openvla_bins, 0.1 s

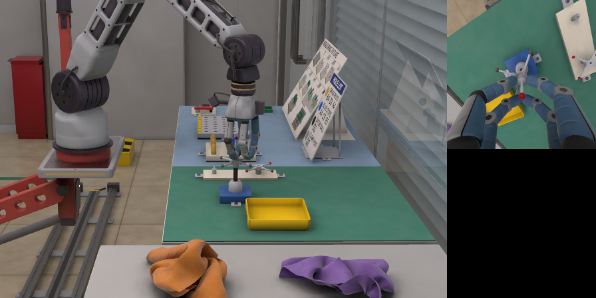R 46 11 1820, -1 96 28, 41 -26 87, 13, tips 18 -14 145, 18 15 146, -18 7 145, -18 -7 144. Camera 1534, 1 -96 -29

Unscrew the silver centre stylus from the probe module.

126 128 126 128 170 141 39 128 127 128 128 129 128 128 129 128 128 127 128
